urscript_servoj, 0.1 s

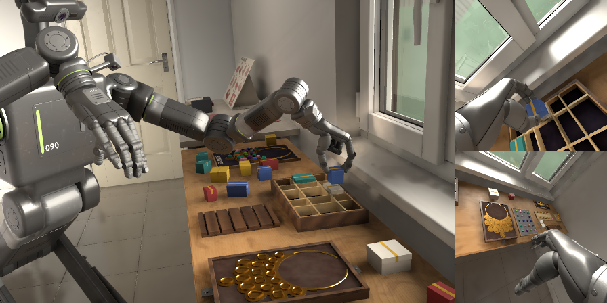R joints 103 40 -67 117 -112 101 -110, 487 -131 257, 0 0 -100, 100 0 0, 96, tips 15 -12 123, 21 106 124, 4 106 125, -13 107 122, -28 104 102. L joints 64 33 -24 75 14 -95 46, 650 410 101, -1 0 -100, -73 -68 0, 30, tips 15 -24 124, 24 -69 125, 6 -69 126, -10 -43 56, -22 -42 51. Torso joints 191. Base. Camera 1087 -566 466, -60 75 -28, 79 61 -8
servoj([1.8021, 0.6979, -1.1759, 2.0410, -1.9490, 1.7664, -1.9229]) # right
rq_move(0) # right
set_thumb([0.015, -0.012, 0.123]) # right
set_index([0.021, 0.106, 0.124]) # right
set_middle([0.004, 0.106, 0.125]) # right
set_ring([-0.013, 0.107, 0.122]) # right
set_little([-0.028, 0.104, 0.102]) # right
servoj([1.1097, 0.5690, -0.4126, 1.3096, 0.2489, -1.6570, 0.8092]) # left
rq_move(176) # left
set_thumb([0.015, -0.024, 0.124]) # left
set_index([0.024, -0.069, 0.125]) # left
set_middle([0.006, -0.069, 0.126]) # left
set_ring([-0.010, -0.043, 0.056]) # left
set_little([-0.022, -0.042, 0.051]) # left
set_torso([0.191])
set_base([0.000, 0.000, 0.0000])

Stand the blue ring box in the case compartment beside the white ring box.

servoj([1.8023, 0.6984, -1.1751, 2.0425, -1.9480, 1.7667, -1.9218]) # right
servoj([1.1641, 0.4854, -0.4517, 1.1904, 0.1928, -1.6163, 0.8465]) # left
rq_move(215) # left
set_thumb([0.015, -0.033, 0.122]) # left
set_index([0.023, -0.065, 0.125]) # left
set_middle([0.006, -0.065, 0.124]) # left
set_ring([-0.010, -0.044, 0.056]) # left
